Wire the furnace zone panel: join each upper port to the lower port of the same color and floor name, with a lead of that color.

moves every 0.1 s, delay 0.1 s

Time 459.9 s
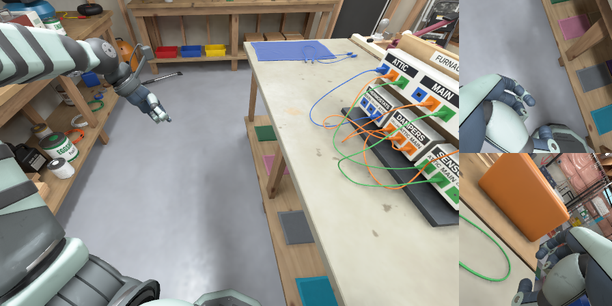C548 R730601239529596501596471503020t514517591i514562592m505537562r492534555e622554224 L457581355568557454514428432019t514483590i514438591m505463562r492466555e424514288 E520548

E428497
E396497
E373496
E363496
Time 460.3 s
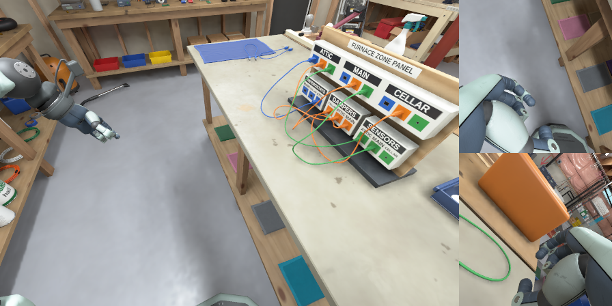C547 R715601312527596510590471533020t514517591i514562592m505537562r492534555e618554263 L420581335579557478535428440019t514483590i514438591m505463562r492466555e410514261 E502547

R499499499 E367496
E384496
E413497
E449498
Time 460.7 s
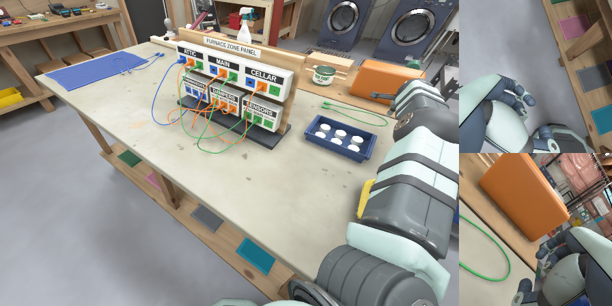C546 R639601414517596523558471576020t514517591i514562592m505537562r492534555e583555321 L377582276579557523562428468019t514483590i514438591m505463562r492466555e408514208 E470546

hold
hold
hold
hold
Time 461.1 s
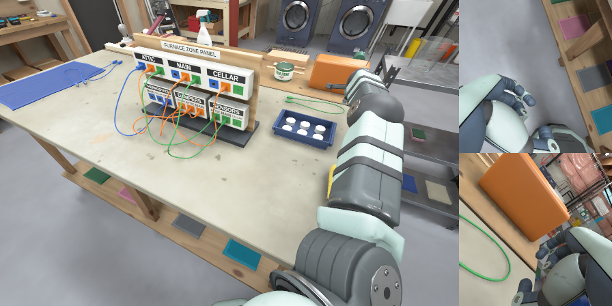C546 R615601430514596525548471583020t514517591i514562592m505537562r492534555e571555330 L372582260575557533565428476019t514483590i514438591m505463562r492466555e412514197 E463546

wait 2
Rt501500500
Rt513507503i500508503m500500507r500500502
Rt533523500i501527506m499511529r500500516
Rt540539490i503547497m498550542r497525541
Rt529550477i508546487m499586519r494569536
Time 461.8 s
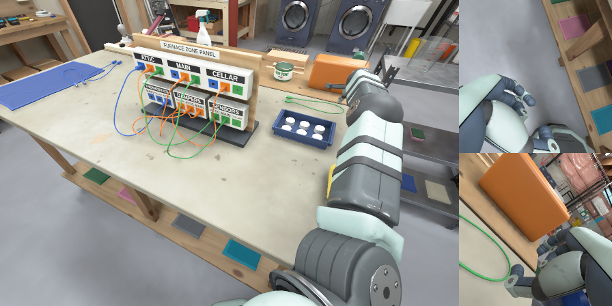C546 R615601430514596525548471583019t537529594i513581598m504540583r492532566e571555330 L372582260575557533565428476019t514483590i514438591m505463562r492466555e412514197 E463546

Rt504550470m500576496r494584509
Rt494533477i506511492m500541483r497563484
Rt491517487i503504496
Rt493505499i502498502m500492505r500506495
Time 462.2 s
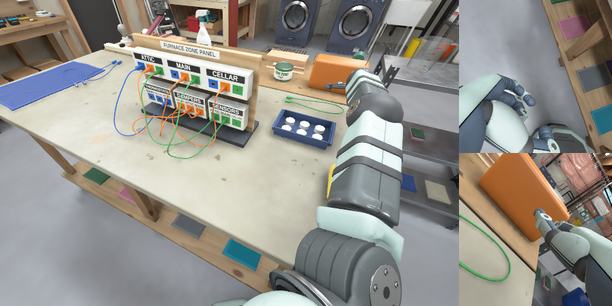C546 R615601430514596525548471583026t554583563i522619584m504623592r485617586e571555330 L372582260575557533565428476019t514483590i514438591m505463562r492466555e412514197 E463546

Rt494495508i502491508m500451515r501480513
Rt489487514i502481515m501417492r504433513
Rt482482514i501478515m501425458r506415479
Rt484487509m503461450r505439450
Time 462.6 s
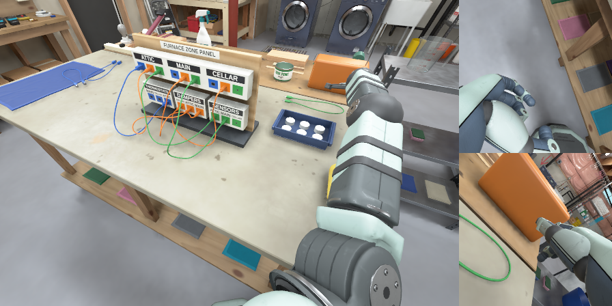C546 R615601430514596525548471583000t543577573i524606595m502554598r488573601e571555330 L372582260575557533565428476019t514483590i514438591m505463562r492466555e412514197 E463546

Rt489492505i500490505
Rt494498500
Rt498498500m500500496
R499501498
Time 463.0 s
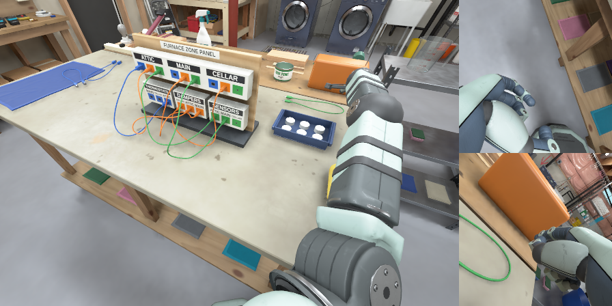C546 R615601430514596525548471583000t528567579i524592602m505534555r492531550e571555330 L372582260575557533565428476019t514483590i514438591m505463562r492466555e412514197 E463546

R499510497499500500500
R498518496498500501500
R497523496t499499500
R497523496499499501500
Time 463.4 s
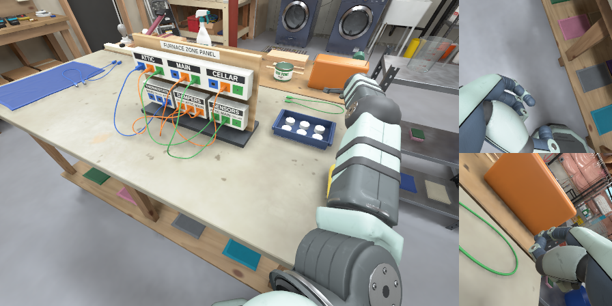C546 R615607429514596523549473583000t528566579i524592602m505534554r492531549e571556331 L372582260575557533565428476019t514483590i514438591m505463562r492466555e412514197 E463546

R498522495498499501500
R498522495498500501500
R497522496499500501500
R497520496499499501500
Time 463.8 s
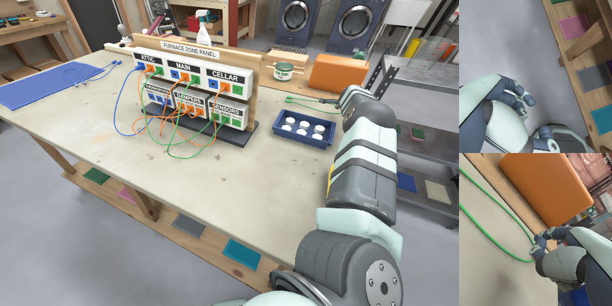C546 R614618428512597521548476584000t527565579i524592602m505534554r492531549e571560332 L372582260575557533565428476019t514483590i514438591m505463562r492466555e411514197 E463546

R499511497499500501500
L500500498
hold
hold
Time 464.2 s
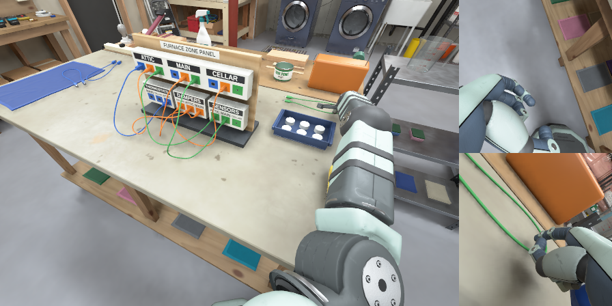C546 R613623427511597519549478585000t527565579i524592602m505534554r492531549e571563332 L372582260575557533565428476019t514483590i514438591m505463562r492466555e412514197 E463546

R499499498
R499501498
R500503498
R500504498
R500504498
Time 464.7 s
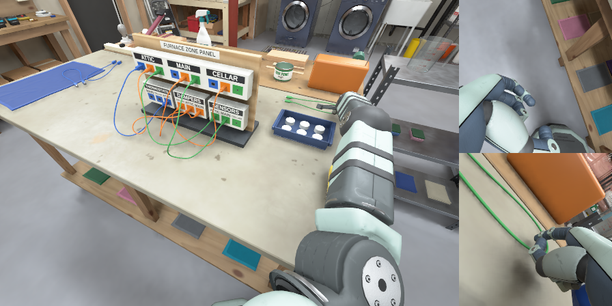C546 R613624427511597519548478585000t527565579i524592602m505534554r492531549e571563332 L372582260575557533565428476019t514483590i514438591m505463562r492466555e412514197 E463546

R500504498500499500500
R500503498
R499503499
R499504499
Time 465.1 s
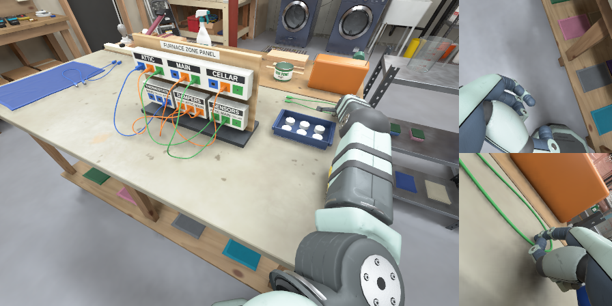C546 R613626427511598519548478585000t527565579i524592602m505534554r492531549e571564332 L372582260575557533565428476019t514483590i514438591m505463562r492466555e412514197 E463546

R500505498
R500498498
hold
hold
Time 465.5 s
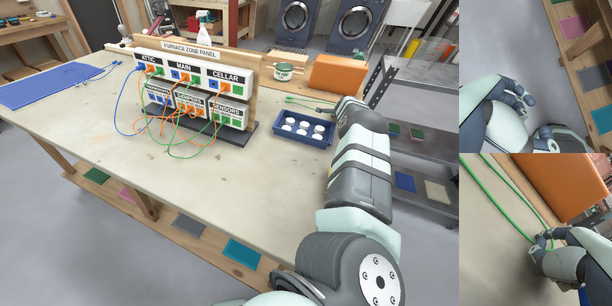C545 R613626428511597520548477585000t527565579i524593602m505534554r492531549e572565333 L372582261575557533565428476019t514483590i514438591m505463562r492466555e412514197 E463546

hold
hold
hold
R500500497
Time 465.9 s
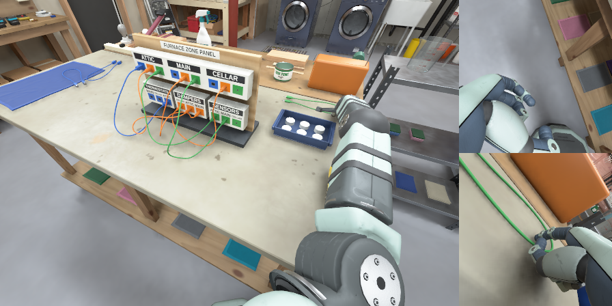C546 R613626427511597520548477585000t527565579i524593602m505534554r492531549e571565332 L372582260575557533565428476019t514483590i514438591m505463562r492466555e412514197 E463546

R500500494
R500499488499499500500i500498500
R500499483499498501500
R499499478499497501500i499497501
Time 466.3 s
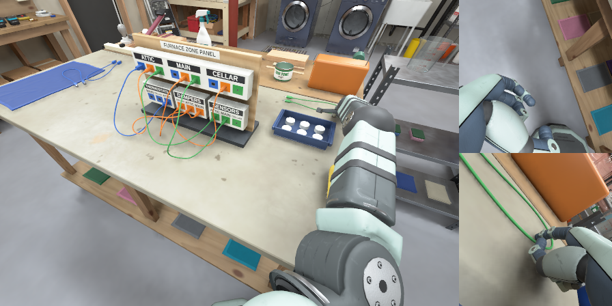C546 R613626425511597519547478585000t527565579i525594601m505534554r492531549e573561331 L372582260575557533565428476019t514483590i514438591m505463562r492466555e412514197 E463546

R499499474498496501500i499497501
R499498472498496501500
R499499472498496501500
R500499472497496501500i499496502
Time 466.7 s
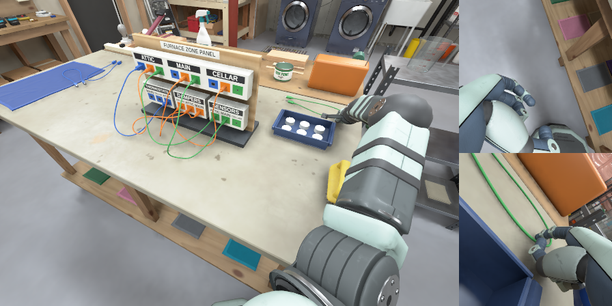C546 R613626415509598518543480588000t527565579i524593601m505534554r492531549e579551324 L372582260575557533565428476019t514483590i514438591m505463562r492466555e412514197 E463546

R500499472497496501500
R500500474498497501500
R500500477498497501500
R500500482498497501500
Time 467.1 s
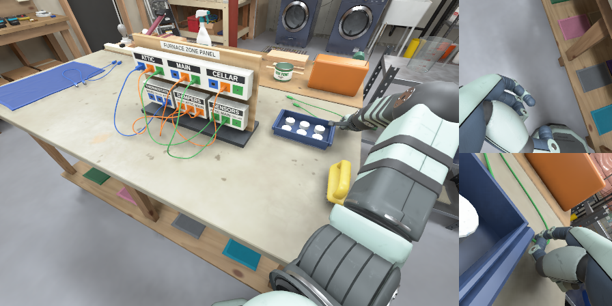C546 R613625403507598516538482591000t527565579i524594601m505534554r492531549e582542318 L372582260575557533565428476019t514483590i514438591m505463562r492466555e412514197 E463546

R500500487i500495502
R500500492499499500500
hold
hold
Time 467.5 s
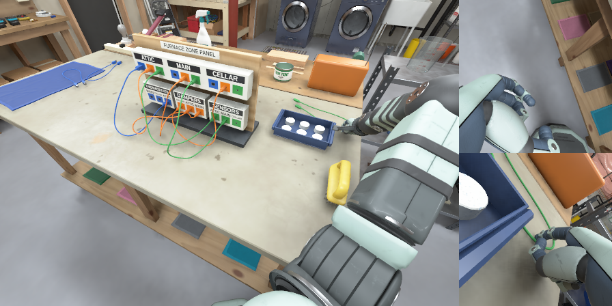C545 R613625398506599515536484592000t527565579i524593602m505534554r492531549e582539315 L372582261575557533565428476019t514483590i514438591m505463562r492466555e411514197 E463546

hold
R500498500i499495501
R500497501e495499504
R500494503i499496501e492498506
R500490505i499497501e492497504
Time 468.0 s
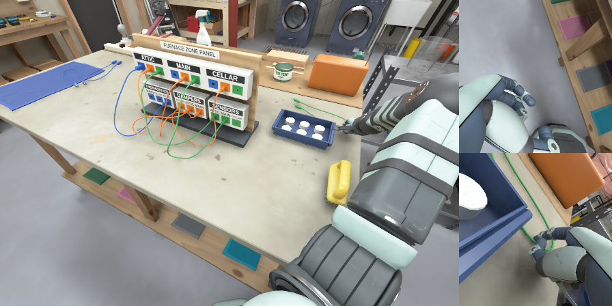C546 R614625398506599515536484592000t527565579i524590603m505534554r492531549e581538316 L372582261575557533565428476019t514483590i514438591m505463562r492466555e411514197 E463546

R502485507i500501500e491498505
R504483509500499501500i501504499e490499507
R504485511498496502500e494505509
R505488512497494503500e499511509
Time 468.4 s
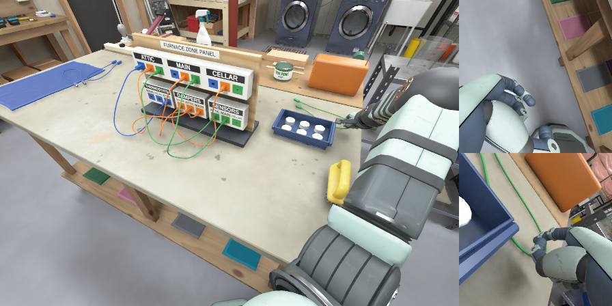C546 R614619401505599514535485592000t527565579i524590603m505534554r492531549e578537318 L372582260575557533565428476019t514483590i514438591m505463562r492466555e411514197 E463546

R506494512496492505500e506520508
R506498512495489506500i500501500
R505500510494488506500
R504500508495490505500
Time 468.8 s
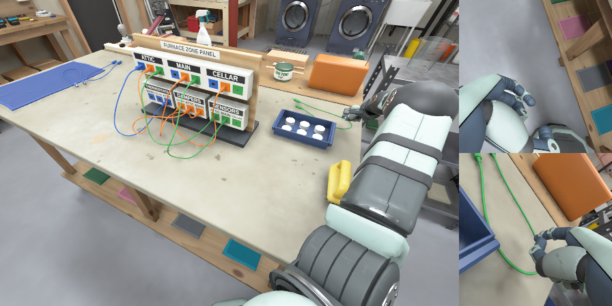C546 R616617407497600507523493597000t527565579i524592602m505534554r492531549e580546321 L372582260575557533565428476019t514483590i514438591m505463562r492466555e412514197 E463546

R503500505497493504500
R503499502498496502500
R502498500499498501500
hold
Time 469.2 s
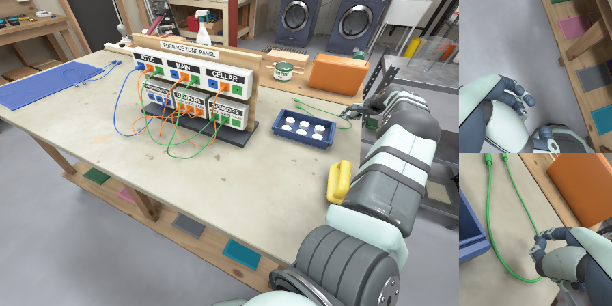C546 R617617409491600500512501599000t527565579i524593602m505534554r492531549e585560323 L372582260575557533565428476019t514483590i514438591m505463562r492466555e411514197 E463546

hold
hold
Rt500495507i498499500m500500501
Rt498477520i494499501m500501503r500501501
Rt491446526i491498501m500502506r500501503
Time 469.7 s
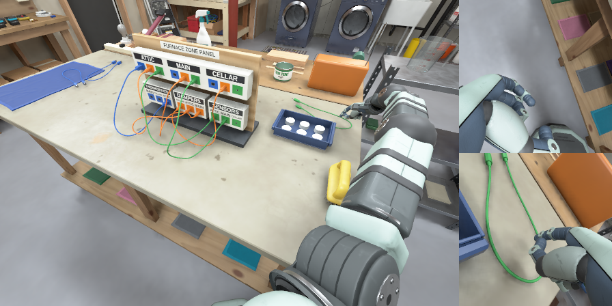C546 R618617409490600500511501599000t527564581i524592602m505534554r492531549e585561323 L372582260575557533565428476019t514483590i514438591m505463562r492466555e411514197 E463546

Rt489436517i492497501m500501505r500501504
Rt488447505i494497501m500501505r500501504
Rt492469497m500502504r500502503
Rt496487497
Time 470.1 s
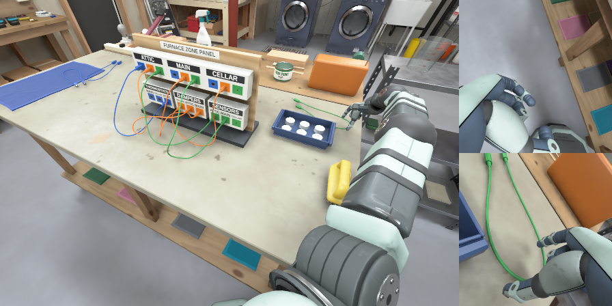C546 R618617409490600500511501599047t517503606i514590603m505535560r492532553e585561323 L372582260575557533565428476019t514483590i514438591m505463562r492466555e411514197 E463546

Rr500501501
Rt499503501i500498501
R500500498t500507501i500495501
R499501497t500509498i500492501
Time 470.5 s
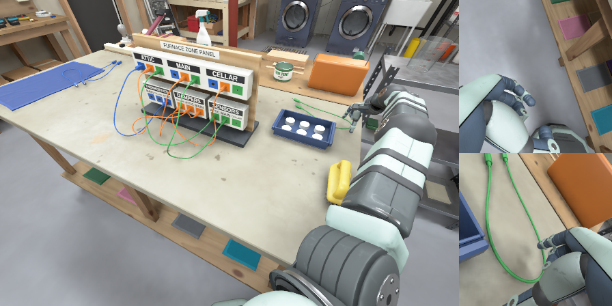C546 R618617409490600500511501599060t513491604i513589604m505537563r492534555e585561323 L372582260575557533565428476019t514483590i514438591m505463562r492466555e411514197 E463546

R499502497501500500500t500511492i500491496
R499502498t500511488i500491491
R499502498t500510489i500491488
R499502498t500509493i500491491
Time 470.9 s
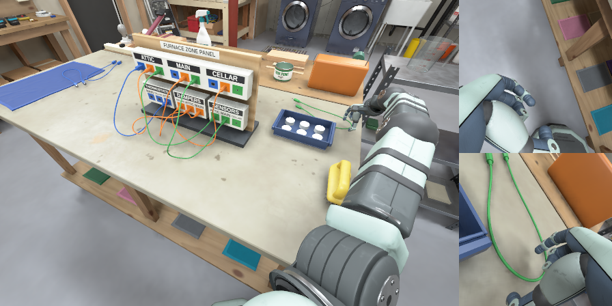C546 R617618409490600501512500599039t513505598i513576601m505537563r492534555e585561323 L372582260575557533565428476019t514483590i514438591m505463562r492466555e411514197 E463546

R499501498t501510497i501491495
R500502498t501508498i501490498
R500502498i501494499
R500502497t500501500i501495500
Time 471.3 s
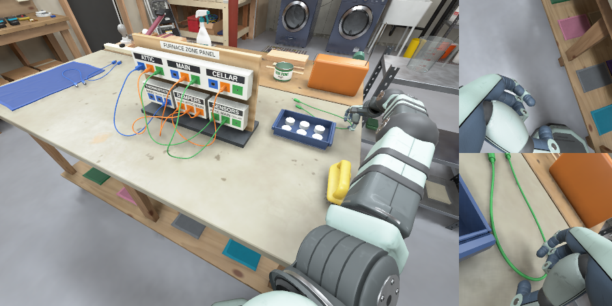C546 R617620409490600501511500599022t514516591i514564592m505537563r492534555e585561323 L372582260575557533565428476019t514483590i514438591m505463562r492466555e411514197 E463546

R499502497i500495500
R499502498i500496500
R499502498t500503500
R499502498501500500500t500501500
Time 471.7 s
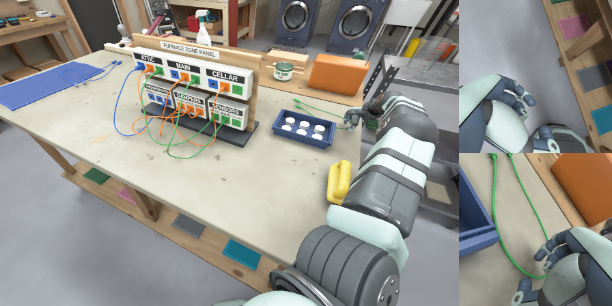C546 R617621409490600501511500599017t514518591i514558592m505537563r492534555e585561323 L372582260575557533565428476019t514483590i514438591m505463562r492466555e411514197 E463546

Rt500505498i501495498m500500499r500500499
Rt500501500i500499500m500499500r500500501
Rt500501500i500499500r500500501
Rt500501501i499502501
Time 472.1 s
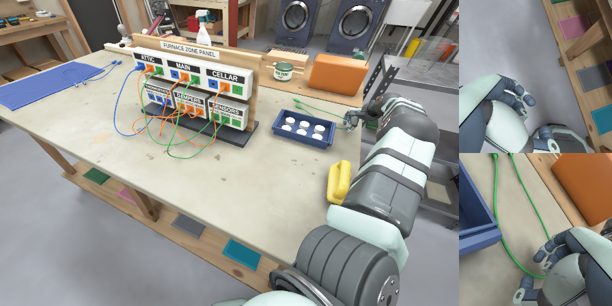C546 R617622409490600502512500599012t514521590i515555591m505536562r492534556e585560322 L372582260575557533565428476019t514483590i514438591m505463562r492466555e411514197 E463546

Ri500502500m500501500
hold
R500499498
R500501498
R500503498
R500504498
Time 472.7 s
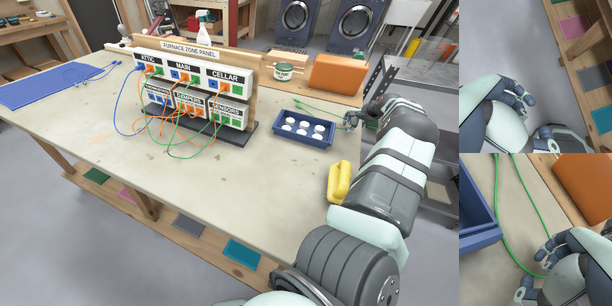C546 R617623408490600502511500599013t514522591i515557591m505537562r492534556e585561322 L372582260575557533565428476019t514483590i514438591m505463562r492466555e411514197 E463546

R500504499
R500504499
R500504498
R500504498
